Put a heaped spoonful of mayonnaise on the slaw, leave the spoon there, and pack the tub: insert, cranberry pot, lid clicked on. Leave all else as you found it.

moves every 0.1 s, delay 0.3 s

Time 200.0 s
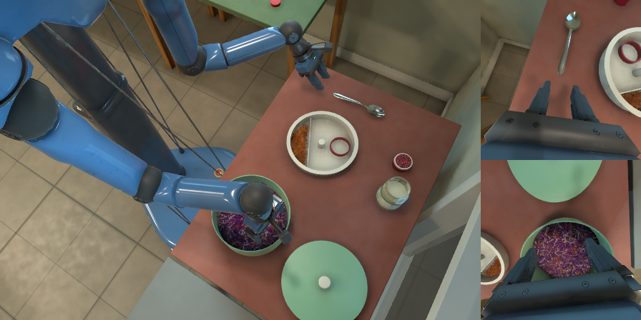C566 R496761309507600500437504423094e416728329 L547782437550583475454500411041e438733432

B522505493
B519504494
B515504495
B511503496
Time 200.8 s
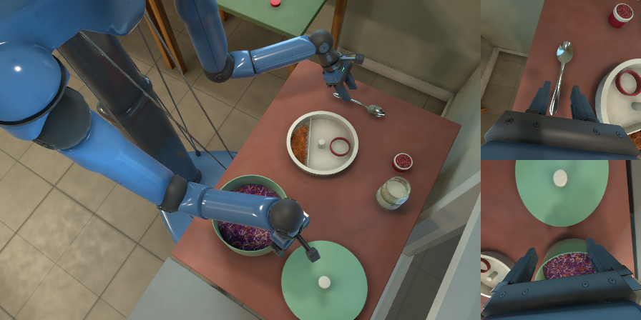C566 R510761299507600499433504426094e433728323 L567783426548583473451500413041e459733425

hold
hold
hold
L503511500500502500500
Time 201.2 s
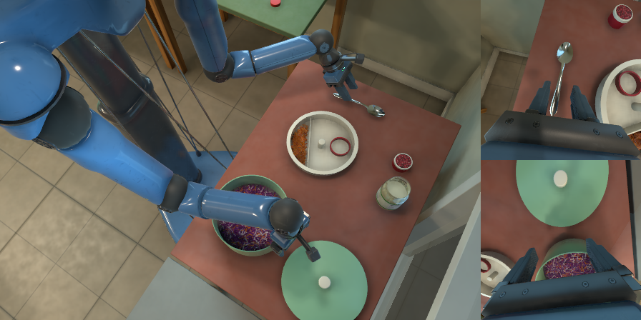C566 R510761300507600499433504425094e434728323 L567782426549583473451500413041e460733425

L504521500500504500500
L503522500
L502518501500501500500
L500511500
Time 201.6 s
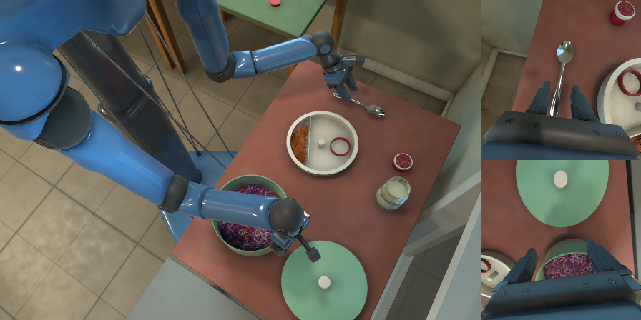C566 R511761299507600499433504425094e434728323 L567786426548583472449500414041e461733425

hold
hold
L500499500500500500460
hold
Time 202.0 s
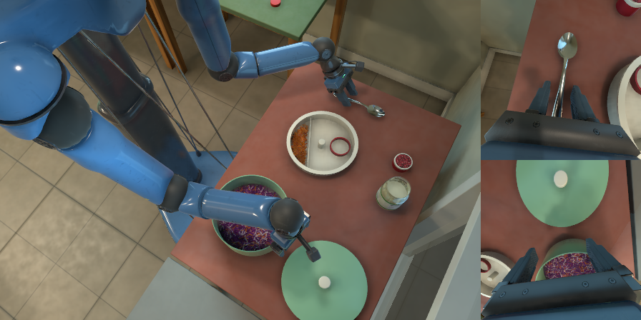C566 R511761299507600499433504425094e434728323 L568792426547583471447500415041e463733426

hold
hold
hold
hold
hold
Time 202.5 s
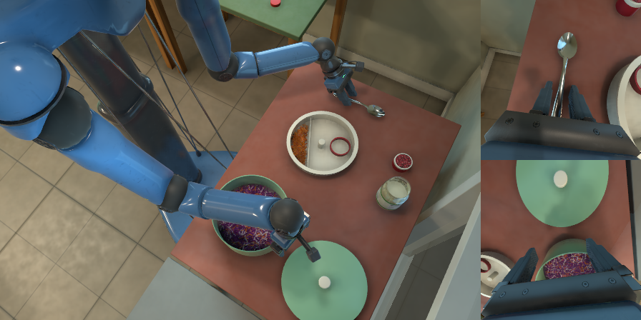C566 R510761299507600499433504425094e434728323 L568792426547583471447500415026e463733426

hold
L500487501504505500500
L499474501509509499500
L499467500511512499500
L499465500512513500500
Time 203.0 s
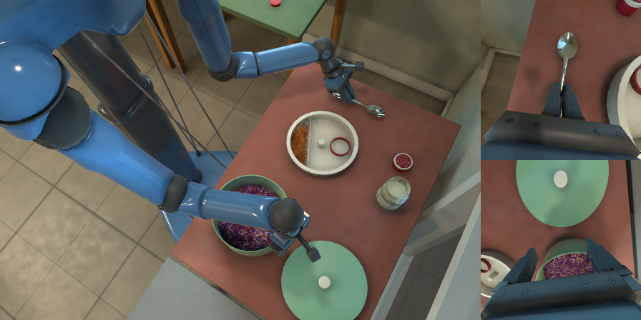C566 R510761299507600499433504425094e434728323 L568792426547583471447500415011e463733426

L500465498512513500500
L501468495512513500500
L502471491512513500500
L503473487512513500500
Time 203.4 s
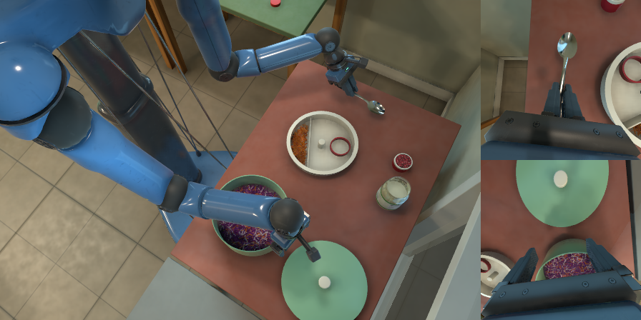C566 R510761299507600499433504425094e434728323 L568779426543587477434513426011e464733426

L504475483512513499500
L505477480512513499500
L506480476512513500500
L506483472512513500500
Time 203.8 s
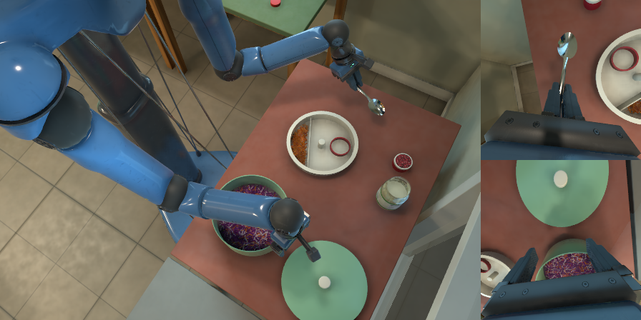C566 R510761299507600499433504425094e434728323 L569767423539590484422524442011e469733425

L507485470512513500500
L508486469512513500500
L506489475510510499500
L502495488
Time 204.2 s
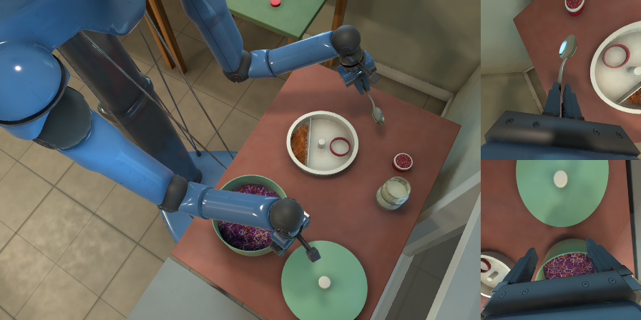C566 R510761299507600499433504425094e434728323 L571757412537593495412534467000e476732423

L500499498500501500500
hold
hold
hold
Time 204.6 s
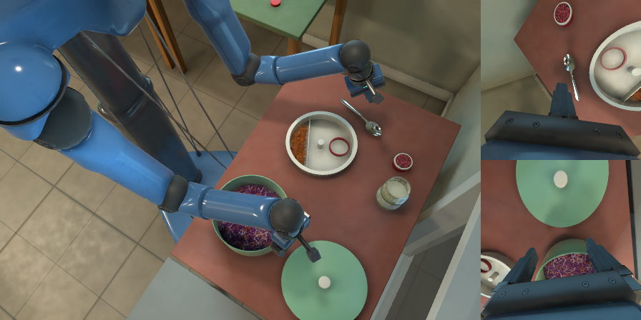C566 R511761299507600499433504425094e434728323 L574752402538593503409538485000e481730419

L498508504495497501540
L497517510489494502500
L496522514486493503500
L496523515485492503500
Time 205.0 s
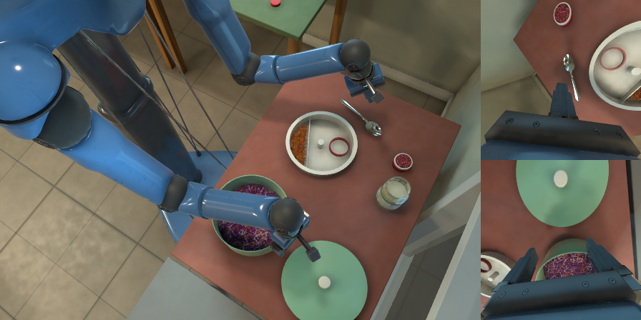C566 R510761300507600499433504425094e434728323 L574752402537593502408537485000e481730419

L496523515485491503500
L496523514485491504500
L496523514485492504500
L496523513485492503500
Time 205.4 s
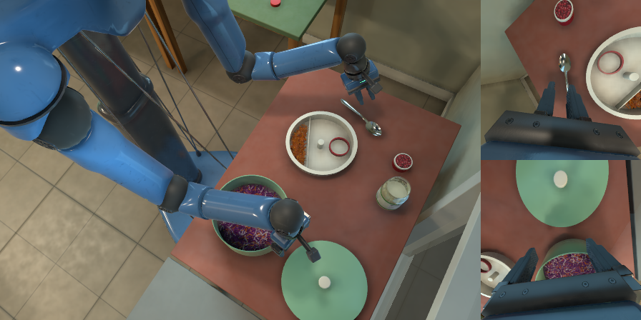C566 R510761299507600499433504425094e434728323 L573761407534593488410529469032e477732423

L496524512484492503500
L497524510485492503500
L499521505487493503500
L499518501490494502500
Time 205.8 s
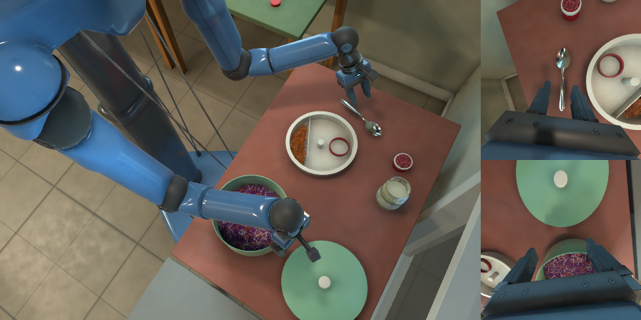C566 R511761299507600499433504425094e434728323 L571772413532590470414515452040e473732426

L500510499494496501500
hold
hold
hold
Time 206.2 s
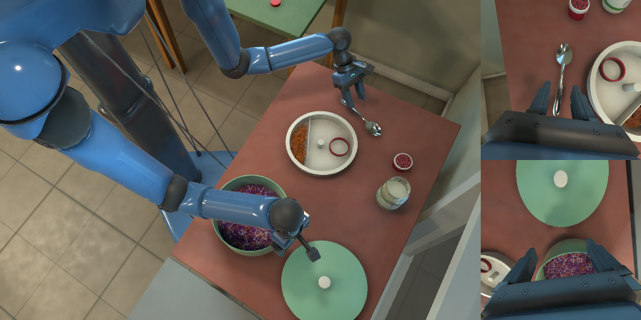C566 R510761300507600499433504425094e434728323 L570781416533583456419501441040e472732427

hold
L500511500501501500500
L501522499501502500500
L501523499
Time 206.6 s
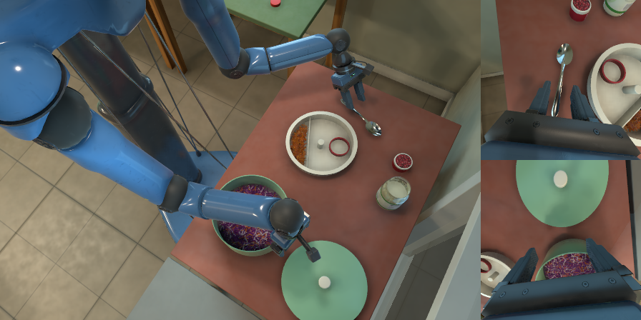C566 R510761299507600499433504425094e434728323 L570782416534583455420500440040e472732427

L500519500
L499511500
hold
hold
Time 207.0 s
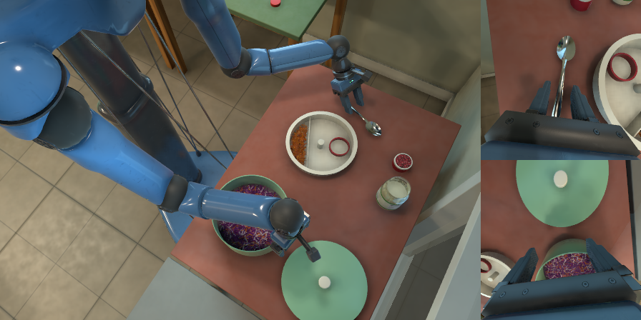C566 R511761299507600499433504425094e434728323 L570791415533583455419500441040e473732427

L500499501500500500460
hold
L500500500
hold
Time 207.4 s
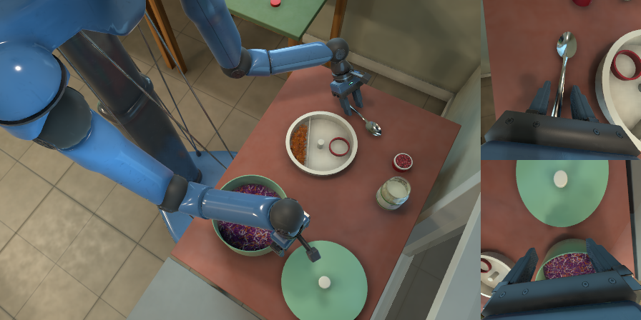C566 R510761299507600499433504425094e434728323 L570792415533583455419500441040e473732427

hold
hold
hold
hold
